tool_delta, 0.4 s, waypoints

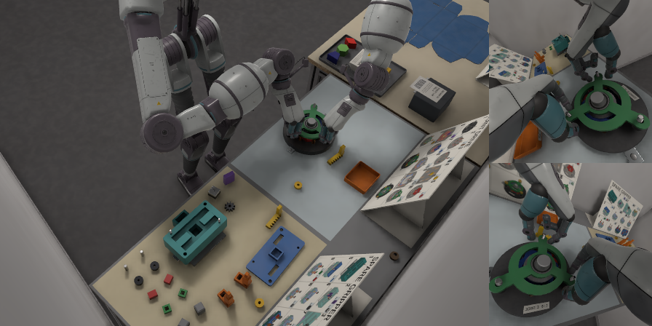R 197 1337 1042, 1 100 4, 31 4 -95, 18, tips 21 31 153, 22 86 155, 9 53 89. L 332 1336 1016, -2 100 6, 67 -3 74, 18, tips 22 -31 153, 23 -86 155, 9 -54 90. Base. Camera 2249, 2 83 56, 100 -3 0

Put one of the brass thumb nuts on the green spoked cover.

R501499472500500500501t500499500i500500500m500500503 L502501473500500500501t500500500i500500500m500501502 B500500500
